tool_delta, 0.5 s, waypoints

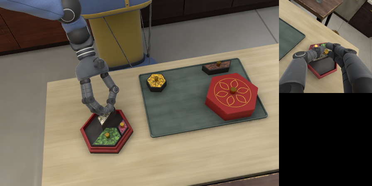R -170 758 485, 28 64 -71, -78 -27 -56, 4, tips 0 -14 177, 15 9 177, -15 16 179. Camera 1693, -6 81 58, 100 7 0

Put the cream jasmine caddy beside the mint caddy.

R472547524495499504496t500503498i500500500m500494498
